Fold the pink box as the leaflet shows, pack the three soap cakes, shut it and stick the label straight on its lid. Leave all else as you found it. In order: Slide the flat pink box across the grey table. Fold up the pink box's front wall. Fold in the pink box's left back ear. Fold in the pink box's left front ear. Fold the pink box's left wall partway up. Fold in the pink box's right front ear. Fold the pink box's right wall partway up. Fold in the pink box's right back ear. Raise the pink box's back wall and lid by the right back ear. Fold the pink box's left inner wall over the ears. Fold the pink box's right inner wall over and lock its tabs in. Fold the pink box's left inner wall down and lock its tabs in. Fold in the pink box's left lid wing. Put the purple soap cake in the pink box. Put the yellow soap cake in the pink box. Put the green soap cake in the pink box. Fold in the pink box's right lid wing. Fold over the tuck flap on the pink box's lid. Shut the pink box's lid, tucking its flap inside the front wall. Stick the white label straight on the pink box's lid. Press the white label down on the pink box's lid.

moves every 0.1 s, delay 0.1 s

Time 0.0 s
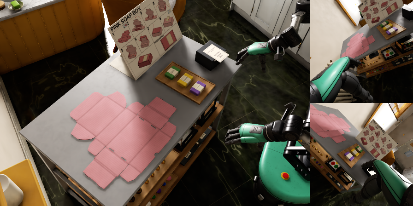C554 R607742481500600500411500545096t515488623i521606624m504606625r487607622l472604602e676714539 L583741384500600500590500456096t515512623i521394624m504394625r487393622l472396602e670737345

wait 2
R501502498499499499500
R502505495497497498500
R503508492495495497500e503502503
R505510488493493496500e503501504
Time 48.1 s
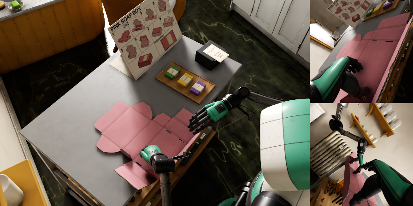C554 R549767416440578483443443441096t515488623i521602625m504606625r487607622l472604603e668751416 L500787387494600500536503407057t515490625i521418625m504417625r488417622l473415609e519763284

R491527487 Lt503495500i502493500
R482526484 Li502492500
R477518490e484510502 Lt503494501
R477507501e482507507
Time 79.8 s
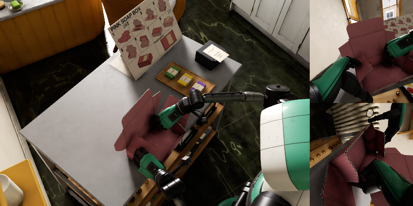C554 R507780432453576544438506422000t514540622i522553626m503549624r489546620l472549609e625743438 L498771383500584554579533448096t515513623i521396625m504394626r487393622l472397603e555776279

Li499511502
Li499511502
Li499512502
Li499512503
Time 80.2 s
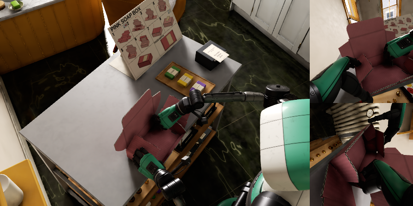C554 R507780432453576544438506422000t514540622i522553626m503549624r489546620l472549609e625743438 L497771383500584554579533448096t515513623i520399625m504394626r487393622l472397603e555776279

hold
hold
Li500509502
hold
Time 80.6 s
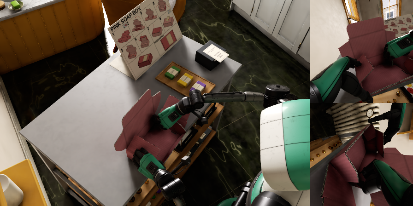C554 R507780432453576544438507422000t514540622i522553626m503549624r489546620l472549609e625743438 L497771383500584554579533448096t515513623i520400626m504394626r487393622l472397603e555776279

L499507502
L500510503498500499500e499499498
L501512503498499500500e499499495
L502513503498498500500e500499493
L502513503499499499500e500499494
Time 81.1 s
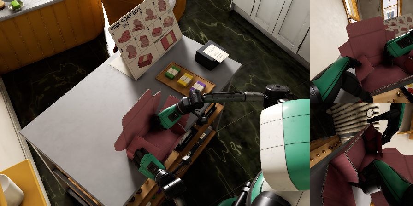C554 R507780432453576544438507422000t514540622i522553626m503549624r489546620l472549609e625743437 L498772383498584554579534449096t515513623i521399626m504393626r487393622l472397603e555776278

L501512503m500501500e500500496
Lm500502500e499500499
Lm500503500
Lm500504501
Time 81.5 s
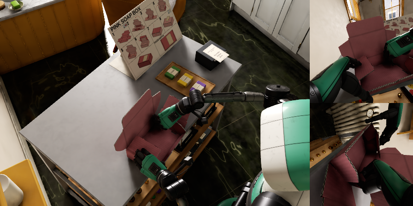C554 R507780432453577544438507422000t514540622i522553626m503549624r489546620l472549609e625743437 L498773383497584555580535451096t515513623i521399626m504391624r487393622l472397603e556776277

hold
Lm500505501
Lt500497501i500509502m500507501r500504500l500503502
L499509503t500491501i500506500m500512501r500509500l500507504
L498509503497501498500t500488501i500504500m500515501r500511500l500509504
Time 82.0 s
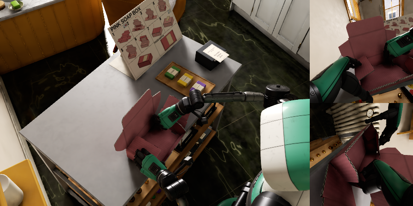C554 R507780432453576544438507422000t514540622i522553626m503549624r489546620l472549609e625743437 L498773384497584555580535451096t515510624i521400626m504392624r487396622l472400605e556776277

L498509504498501498500t500498500r500511500l500504502
L497509504498501498500t500504500i500506500m500515501r500506500l500502501
L497509504498501498500r501506500
L497510504i500506500r501506501
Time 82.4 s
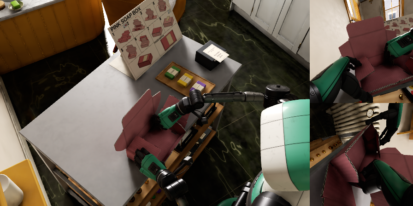C554 R507780432453576544438507422000t514540622i522553626m503549624r489546620l472549609e625743437 L497773384495583555579537451096t515513622i521403625m505396624r487403621l472405607e556776277

L497510504498501498500t500484503i500505501m499505501r500504501
L497510505t500466504i499512502m499509502
L496510505t501451502i499520502m499512502
L495510505498501498500t502452499i499522501m500515501
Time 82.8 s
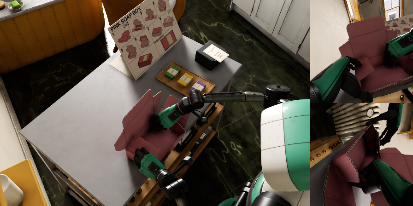C554 R506781433453576544438507422000t514539623i522553626m503549624r489546620l473549609e625743437 L497773384494583555579538451085t514501625i521407626m504396625r487402621l472406607e555776277

L496509505t503458497i500521500m500516501
Lr501506500
Lt507465494i499514498m499514500r501509501l500502501
Lm499514500r501510501
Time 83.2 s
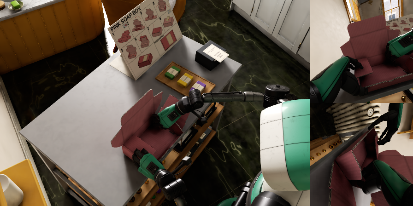C554 R506781434453576544438507422000t514539623i522553626m503548624r489545620l473549609e625743437 L496773385494583556578539451068t508491626i522417627m505400625r486400621l472406607e555776277

Lt508468495l500502501
Lt508475497i499508499m499511500
L499510504t507484499i499503500m499508501
L499512505t507494500i499498500m499505501
L499514505t507498501i499495500m499504501
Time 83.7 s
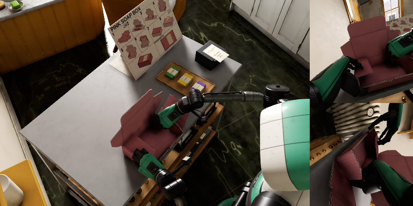C554 R506781434453576544438507422000t514539623i522553626m503548624r489545620l473549609e625743437 L496774385493583556578539451067t508491625i521418626m505401624r486401621l472408608e555776277

L499517504t507501501i500494500m499503501
L499518504t506502500i500494500
L499518504m498502501
L499519505t502495500i500501500m498504501
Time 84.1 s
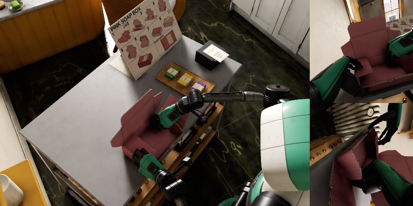C554 R506781434453576544438507422000t514539623i521553626m503549624r489545620l473549609e624743437 L496774385492582557578541452073t514495625i521412626m506401624r487401621l472408608e556776277

Lt502488500i500506500m498506501
L499520504t501491500i500505500m498505501
Lt501491500i500504500m498508502r501513501l501503501
Lt501495500i500502500l501504501
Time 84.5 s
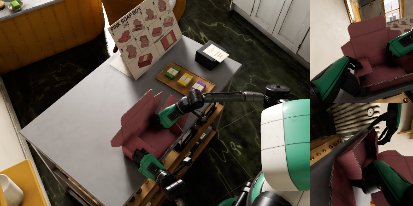C554 R506781434453576544438507422000t514539623i521553626m503549624r489545620l473549609e624743437 L496774385491582557578542453070t515493625i521414626m506401624r487400620l472408608e556776276

Lt501498500i500501500m498507502
Lt501500500i500499500
Lt500501500
Lt500501500i500498500m498505502
Lt500501500
L500516503496503494500t500501500
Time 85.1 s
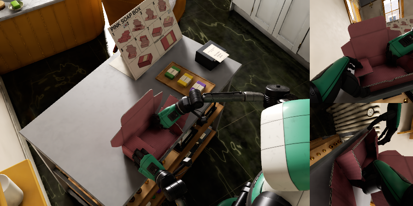C554 R506781434453576544438507422000t514539623i521553626m503549624r489545620l473549609e624743437 L495774385491582557577542453073t515495625i521413626m507401624r487401620l473412609e556776276

L500513501495505494500m497505501
L499509499495507494500i500496500r501506501l499494498
L499505498495507494500t500503499i500495499m498508501r501508502
L500503498496506495500m498510501r501509502
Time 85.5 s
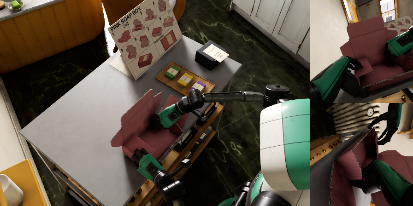C554 R506781434453576544438507422000t514539623i522553626m503548624r489545620l473549609e625743437 L495773384496583556575539446076t515496625i521410626m506400624r487402621l472408608e551775274

L500504499m498512501r501509502l500499500
Lt500501500m498513501r501509501
Lm498513500r501508501
hold
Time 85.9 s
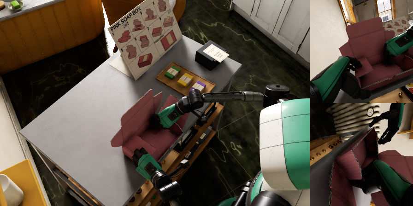C554 R506781434453576544438507422000t514539623i522553626m503548624r489545620l473549609e625743437 L495772383499583555574538444077t515499624i521408625m504404625r487406622l472406608e549774273

R498502501500500500500 L498501501500500500500m499513500r501507500
hold
L499503501r501502500l500499500
R500504500 Lr500496500
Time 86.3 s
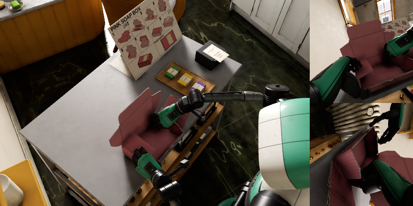C554 R506780434452576545438507422000t515539623i522553626m503549624r489546621l472549609e625743438 L495771384497583556573540445074t515499624i521408625m503411625r488413622l472407608e549775273

Lr500495500
Lm500505500
Lm500504500
L500505499498501498500m501503500
L501505499498502497500
